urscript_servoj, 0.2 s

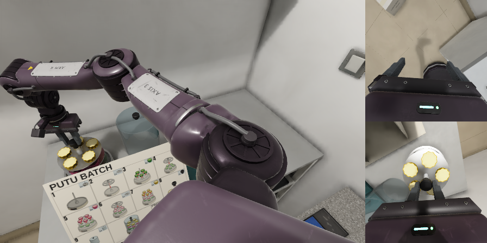R joints 93 27 -107 44 -81 13 169, 636 -299 220, 0 0 -100, 87 49 0, 32. L joints 21 1 16 77 -54 -94 39, 557 264 84, 10 0 -99, 0 -100 0, 110. Torso joints 854. Base. Head -66 45. Camera 91 -76 748, 28 -65 -70, -92 -40 0
servoj([1.6249, 0.4653, -1.8658, 0.7728, -1.4076, 0.2225, 2.9536]) # right
rq_move(181) # right
servoj([0.3738, 0.0205, 0.2716, 1.3469, -0.9507, -1.6328, 0.6824]) # left
rq_move(0) # left
set_torso([0.854])
set_base([0.000, 0.000, 0.0000])
set_head([-1.1567, 0.7794])

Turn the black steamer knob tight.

servoj([1.6252, 0.4702, -1.8634, 0.7805, -1.4087, 0.2203, 2.9583]) # right
rq_move(195) # right
servoj([0.3729, 0.0202, 0.2721, 1.3481, -0.9511, -1.6331, 0.6823]) # left
set_base([0.000, 0.000, 0.0003])
